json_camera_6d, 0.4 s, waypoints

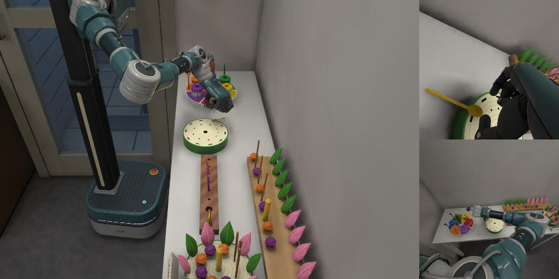R 31 -106 1307, -8 84 54, 90 30 -32, 21, tips 17 20 107, 17 68 108, 6 44 74, -10 40 66, -21 39 59. Base. Camera 841, 2 -77 -64
{"arm": {"position": [0.031, -0.106, 1.307], "rotation": [0.428, -0.460, 0.778, 0.900, 0.296, -0.320], "gripper": 0.021, "thumb": [0.017, 0.020, 0.107], "index": [0.017, 0.068, 0.108], "middle": [0.006, 0.044, 0.074], "ring": [-0.010, 0.040, 0.066], "little": [-0.021, 0.039, 0.059]}, "base": [0.000, 0.000, 0.000]}

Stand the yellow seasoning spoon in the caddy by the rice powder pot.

{"arm": {"position": [0.038, -0.100, 1.345], "rotation": [0.430, -0.429, 0.794, 0.898, 0.291, -0.329], "gripper": 0.014, "thumb": [0.016, 0.022, 0.106], "index": [0.017, 0.063, 0.107], "middle": [0.006, 0.044, 0.074], "ring": [-0.010, 0.040, 0.066], "little": [-0.021, 0.039, 0.059]}, "base": [0.000, -0.001, -0.001]}
